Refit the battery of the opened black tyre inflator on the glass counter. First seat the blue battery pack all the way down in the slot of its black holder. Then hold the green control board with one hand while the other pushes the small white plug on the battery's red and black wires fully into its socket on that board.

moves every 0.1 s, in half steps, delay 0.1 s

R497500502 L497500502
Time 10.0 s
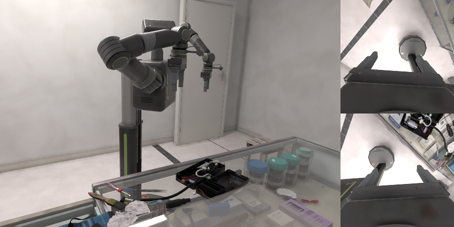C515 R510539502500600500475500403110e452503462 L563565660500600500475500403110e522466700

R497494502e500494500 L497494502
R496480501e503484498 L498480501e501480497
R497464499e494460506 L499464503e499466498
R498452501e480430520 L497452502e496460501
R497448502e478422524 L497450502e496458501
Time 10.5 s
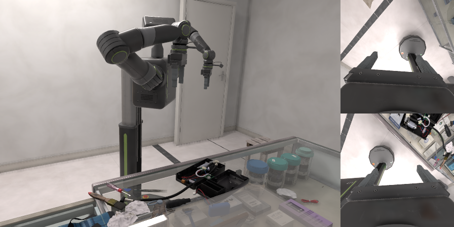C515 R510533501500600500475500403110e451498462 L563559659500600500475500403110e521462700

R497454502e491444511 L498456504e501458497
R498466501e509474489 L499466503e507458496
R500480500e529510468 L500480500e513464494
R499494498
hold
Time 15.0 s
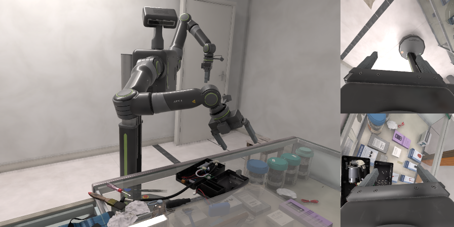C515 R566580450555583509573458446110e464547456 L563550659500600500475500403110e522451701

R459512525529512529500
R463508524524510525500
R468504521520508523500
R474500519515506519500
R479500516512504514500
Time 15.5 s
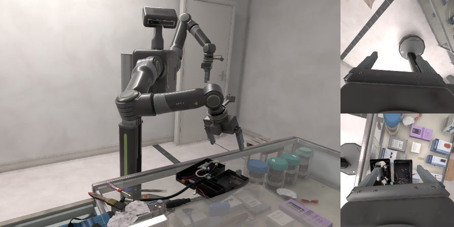C515 R557583456535590526573492432110e467547456 L563550659500600500475500403110e522451701

R485498510508502509500
R490498507504502507500
hold
hold
hold
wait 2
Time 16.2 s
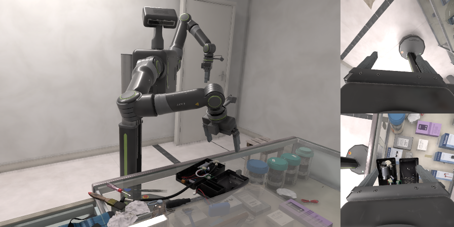C515 R554583458529591530572500430110e468548456 L563550659500600500475500403110e522451701

R496494505
hold
hold
hold
R496528501500498500493
R494556499
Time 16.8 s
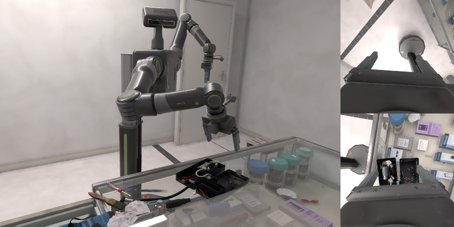C515 R554583458529591530572500430110e467547456 L563550659500600500475500403110e522451701

R494564499
R494560499
R496554501499500498493
R497550502 L498500504
R497540502500500500493
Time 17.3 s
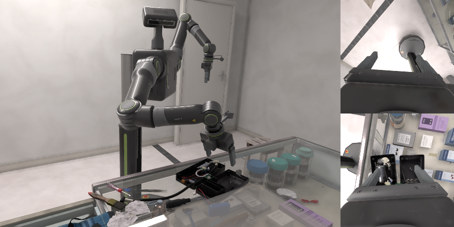C515 R553599458529591531573500431096e467558460 L563550659500600500475500403110e522451701

R498530501
R498518501500500500493
R499510503
R503510501497500499493
hold
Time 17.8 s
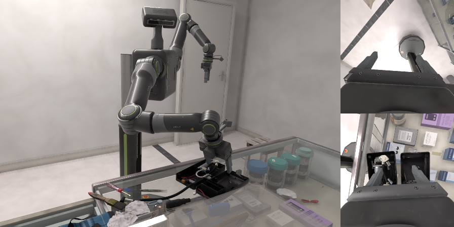C515 R552606458529590532573501431082e467563462 L563550660500600500475500403110e522450700

R506510498498502497493
hold
R504510499498502497493
R503510501
R504510499498502497493
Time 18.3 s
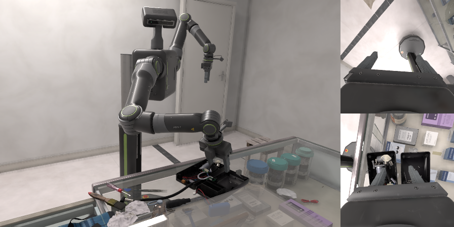C515 R552606458528591532573502432063e468563462 L563550660500600500475500403110e522450700

hold
R506510498497500495493
hold
R505510497498502497493
hold
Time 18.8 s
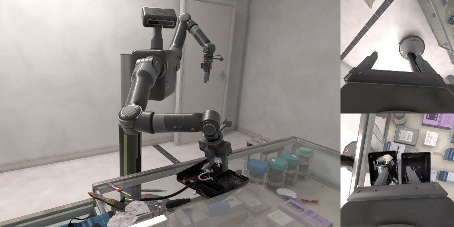C515 R552606458528591532573501432051e468563462 L563550660500600500475500403110e522450700

R505510497498502497493
hold
R504510499498502497493
hold
R502510499499500498493
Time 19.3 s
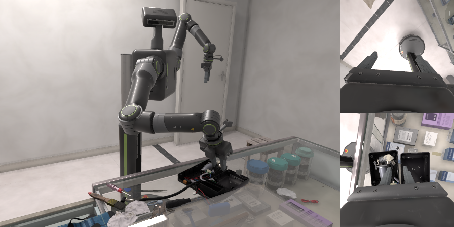C515 R553606458528591532573501431032e468563462 L563550660500600500475500403110e522450700

hold
R502510499496502498497
R502510499496502498493
R502502499499500498492
R504490495
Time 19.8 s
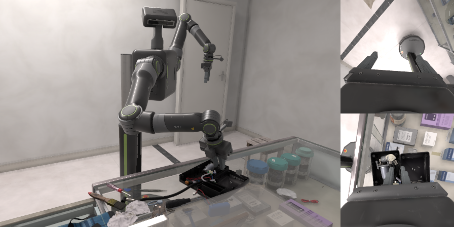C515 R553606458529591531573500431019e468563462 L563550660500600500475500403110e522450700

R506484494
R502484499
R497488502
hold
hold
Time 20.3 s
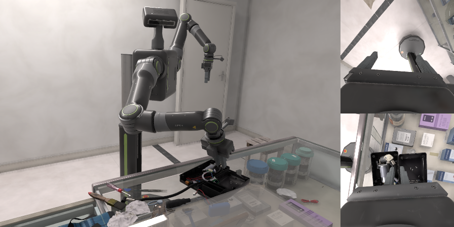C515 R554604457529591531573500431015e468561461 L563550659500600500475500403110e522451700

hold
hold
hold
hold
hold
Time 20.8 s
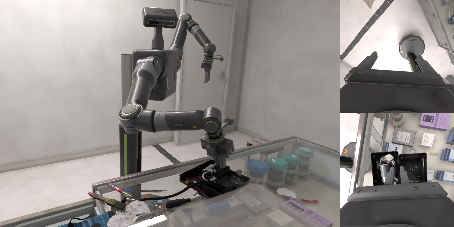C515 R554603457529591531573500431015e468561461 L563550659500600500475500403110e522451700

R502508499500502500500
R507516496
R508518494
R505518497
R502518499
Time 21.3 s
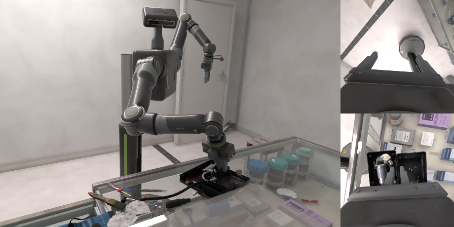C515 R555608455529591531572500431015e470564463 L563550659500600500475500403110e522451700

R500516500
R498514501
R498514501
R498514501
R497514502498502501500
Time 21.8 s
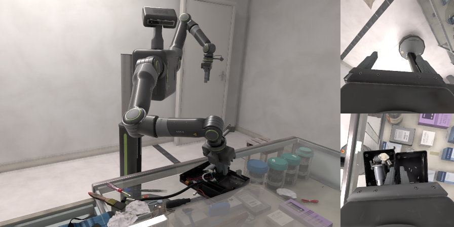C515 R556610455530590531572500431015e471566464 L563550660500600500475500403110e522451700

hold
hold
hold
R497498502
R499486503
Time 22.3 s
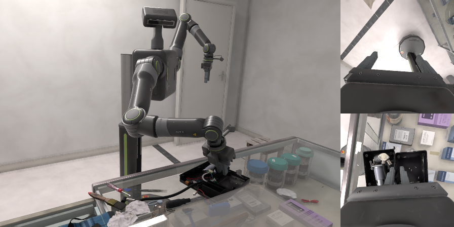C515 R556610455530590531572500430015e471566464 L563550660500600500475500403110e522450700

R504482507
R508480512
R511488517
R511500517
R507510510
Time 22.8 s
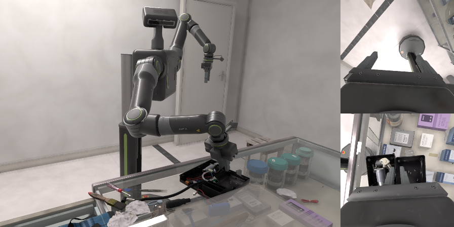C515 R558607457530591530572500430015e472566464 L563550659500600500475500403110e522451700

R503518505
R501524502
R499532503
R498534501
hold
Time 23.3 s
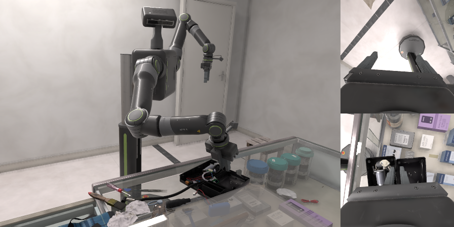C515 R559607458530590531572500430015e474567465 L563550660500600500475500403110e522450700

hold
hold
R498510501
R496488498
R489472491495500503500
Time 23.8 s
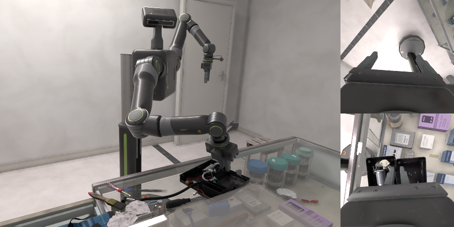C515 R559607458529590531572501430015e474567464 L563550660500600500475500403110e522451700

R475462483490500507500
R458466470485500510500
R448478458481500515500
R439490444478500522500
R434498436477500523500
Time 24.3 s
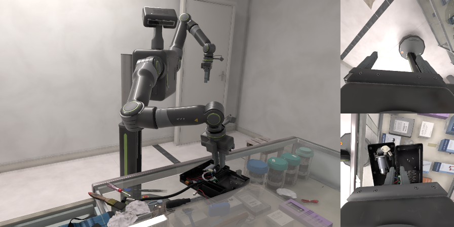C515 R549600449519596519572500430015e470559460 L563550660500600500475500403110e521451701

R436502437477500523500
R441504443478500522500
R455514461484500516500
R472524480489500509500
R488518493
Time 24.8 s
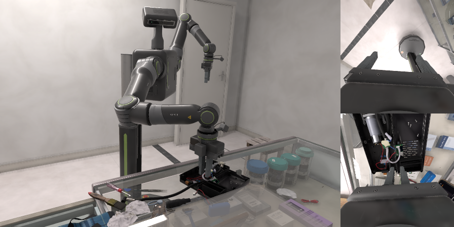C515 R534603434501600502572500430015e465553458 L563550659500600500475500403110e522451700

hold
hold
hold
R496506501500498500497
R492516498500496500500
R492524498
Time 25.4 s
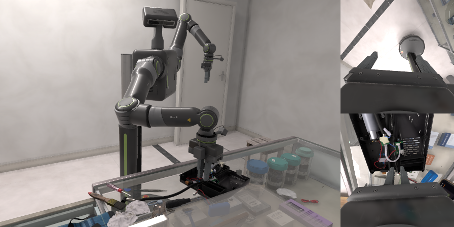C515 R534605434500600500572500431015e465555459 L563550659500600500475500403110e522451700

R496524501
R499514503
hold
hold
hold
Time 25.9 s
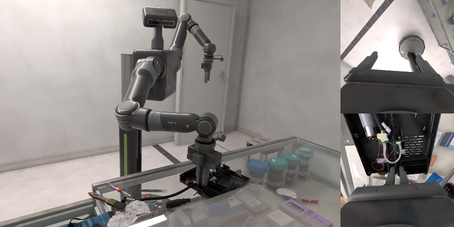C515 R533610433500600501573500432012e465558460 L563550659500600500475500403110e522451700

R498506501
R498514501
hold
hold
hold
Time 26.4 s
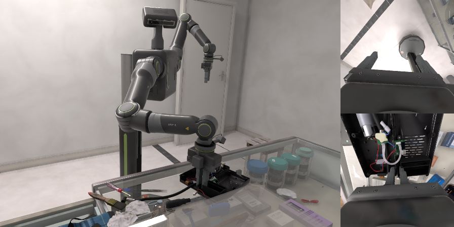C515 R533612433500600501573500432012e465560461 L563550659500600500475500403110e522451700

R498498504500498500495
hold
R498498501500500500495
R498498501
hold
R498498504499500498497
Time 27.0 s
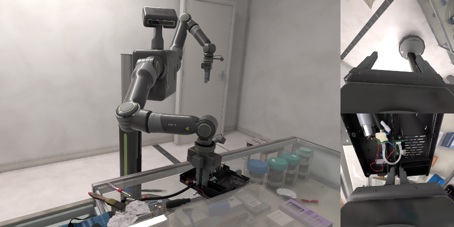C515 R533613433500600501573501432006e465560461 L563550659500600500475500403110e522451700

hold
hold
hold
hold
hold
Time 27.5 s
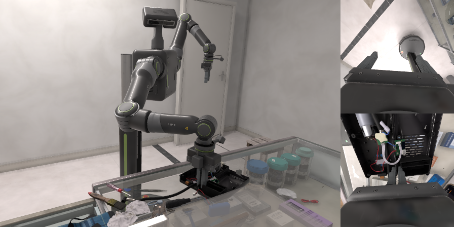C515 R533613433501600500573500432005e465559461 L563550659500600500475500403110e522451700

hold
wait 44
R519498511501500502490
R539498522
R548498528500500500500
R548498528
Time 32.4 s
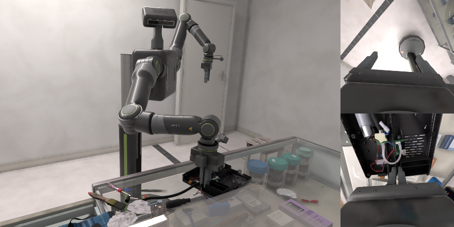C515 R537613435500600500573500432005e469563462 L563550659500600500475500403110e522451700

R547498527
R543498524
R524498515
hold
hold
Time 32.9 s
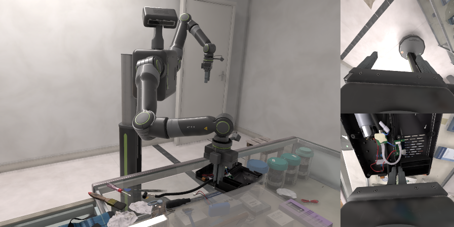C515 R549613441500600500573500432005e481569466 L563550660500600500475500403110e522451700

R498498504
hold
R505498504
R519498507
R530498509
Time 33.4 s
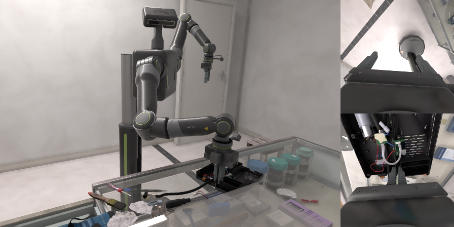C515 R550613441500600500573500432005e481569466 L563550659500600500475500403110e522451701

R534498508
R533498509
R530498509
R530498509
R532498508
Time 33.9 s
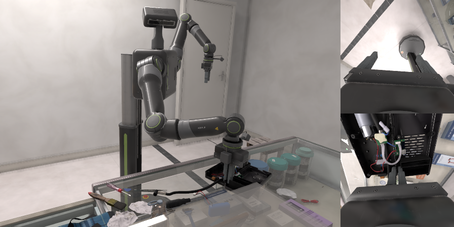C515 R559613443500600500573500432005e491571469 L563550659500600500475500403110e522451700

R532498508
R532498508
R524498508
hold
hold
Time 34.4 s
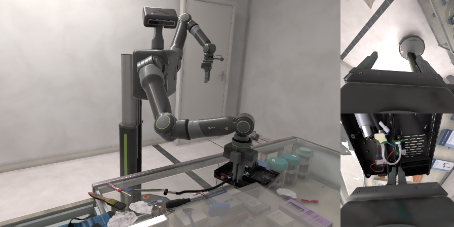C515 R567613444500600500573500432005e500572472 L563550660500600500475500403110e522451701

hold
hold
hold
R496498501
hold
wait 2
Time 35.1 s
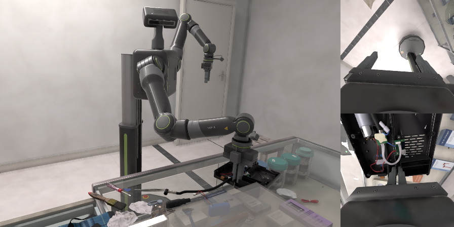C515 R567613444500600500573500432005e500572472 L563550660500600500475500403110e521451701

R513498506
R528498510
R537498516
R538498521
R538498525
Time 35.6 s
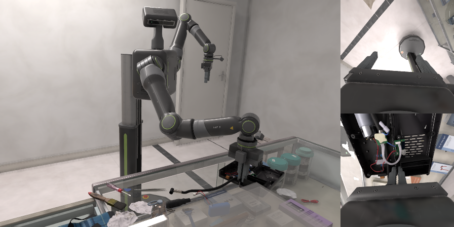C515 R573612446500600500573500432005e506572475 L563550659500600500475500403110e522451701

R539498529
R539498534
R540498538
R540498543502502499500
R540498546
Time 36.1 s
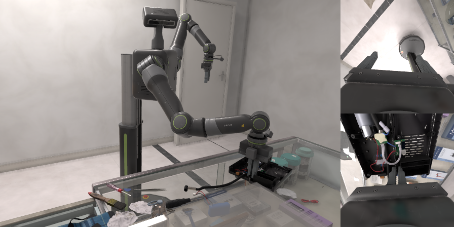C515 R584612455500600500573500431005e517572481 L563550660500600500475500403110e521451701

R539498548502502499500
R538498549502504499500
R539498551502504499500
R540498553502504499500
R540498553502504499500
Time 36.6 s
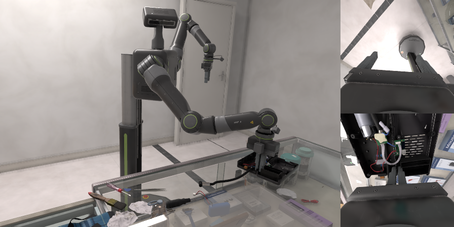C515 R596612468500600499570500429005e527572490 L563550660500600500475500403110e521451701

R540498553502506499500
R539498551
R539498551502504499500
R539498551502504499500
R539498551502504499500
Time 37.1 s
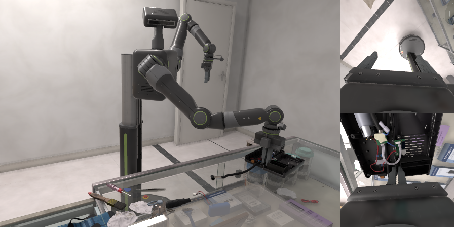C515 R608612482499600499567500426005e537570501 L563550660500600500475500403110e521451701

R539498551503504498500
R537498548503504498500
R523498531
hold
hold
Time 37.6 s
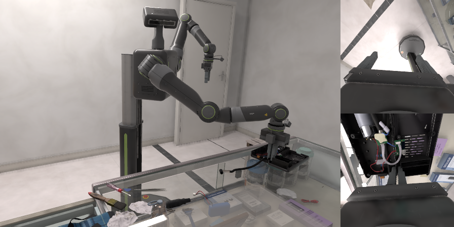C515 R617612493499600499564500424005e546565509 L564550660500600500475500403110e521451701

R496498501502500499500
hold
hold
R493498512502504499500
R491498526502510499500
R488498532502510499500
